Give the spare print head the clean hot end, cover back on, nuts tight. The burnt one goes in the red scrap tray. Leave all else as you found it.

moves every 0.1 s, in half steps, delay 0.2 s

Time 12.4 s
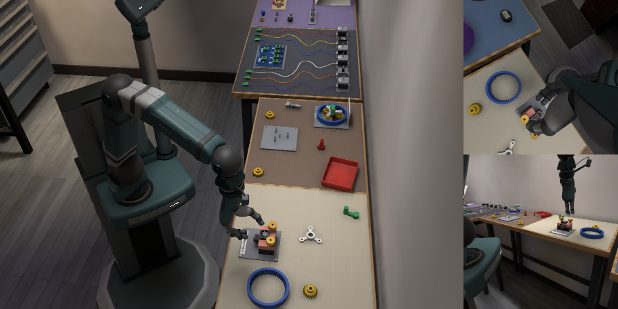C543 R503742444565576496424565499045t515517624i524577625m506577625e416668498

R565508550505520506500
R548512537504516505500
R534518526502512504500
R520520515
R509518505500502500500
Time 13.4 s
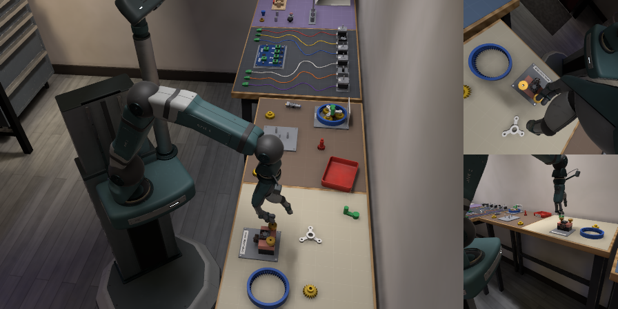C543 R517748455559580489422560515045t515517624i524577625m506577625e429672496

hold
hold
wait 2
R500504500
R500510500
R500514500
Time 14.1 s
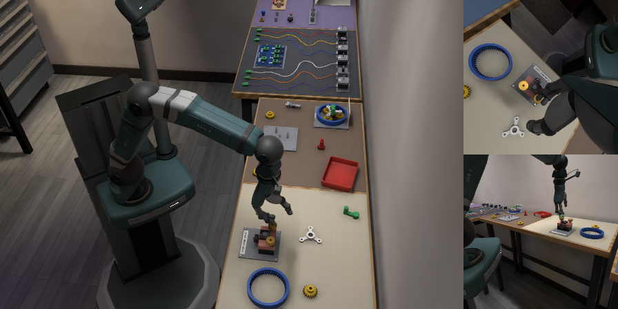C543 R517749455559580489422561515045t515517624i524577625m506577625e429672496

R500516500
R500520500
R502522499
R502524499
R504528500500492500500
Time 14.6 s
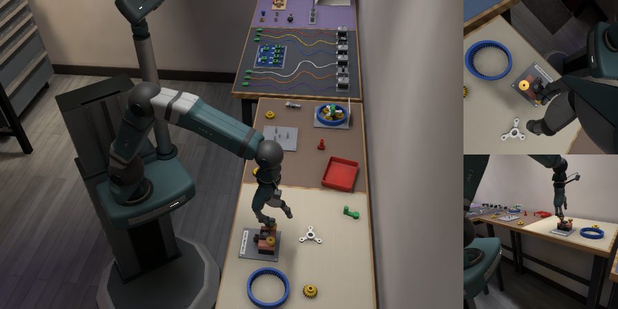C543 R517753455559580489422561515044t515517624i524576625m506576625e430673496

R509528505500450500500i500504501m501503501
R511524510500406500500m501506502
R510522513500384500500i500509502m501509503
R508522516499378498500i500510502m501510503
R503522516499376498500i500511502m501511503
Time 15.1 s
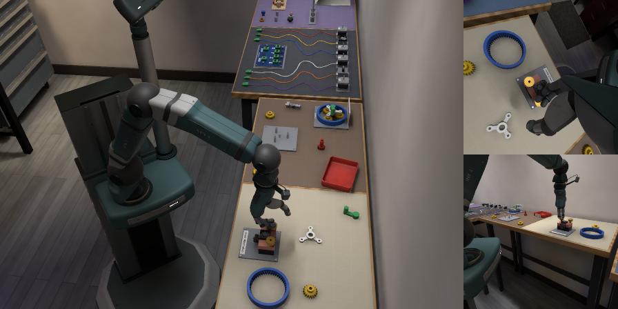C543 R516754457553580528429560463040t515517624i524571624m506571624e430673495

R499524518499376498500i500512502m501512503
R496524515500378500500i500513502m501513503
R493524514500378500500i500513502m501513503
R490526511501378502500i500514502m501514503
R488526508501376502500i500515501m502514503
